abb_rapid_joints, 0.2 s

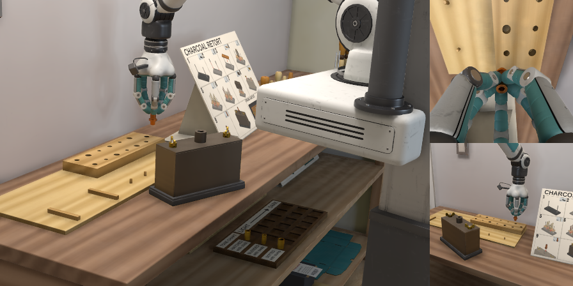R joints 9 57 72 0 51 33, 714 -107 122, 1 0 -100, 74 -68 1, 9, tips 0 -12 146, 12 -4 146, 8 11 146, -8 10 146, -12 -4 147. Torso joints 745. Base. Camera -531 1188 580, 60 -75 -29, -77 -64 6
MoveAbsJ [9.3,56.5,71.6,0.0,51.3,33.3], vmax, fine, tool0;
g_MoveTo 9.3;
Set_thumb [0.0,-11.9,145.8];
Set_index [12.3,-3.9,146.0];
Set_middle [8.2,10.6,146.0];
Set_ring [-7.6,10.2,146.2];
Set_little [-11.8,-3.9,146.5];
Set_torso [745.2];
Set_base [0.0,0.0,0.0];

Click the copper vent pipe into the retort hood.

MoveAbsJ [8.1,47.9,84.3,-0.2,47.6,33.7], vmax, fine, tool0;
g_MoveTo 0.0;
Set_thumb [0.0,-3.0,140.7];
Set_index [-0.9,-0.2,138.1];
Set_middle [0.1,0.5,139.0];
Set_ring [0.8,-1.0,138.1];
Set_little [2.2,0.9,137.5];
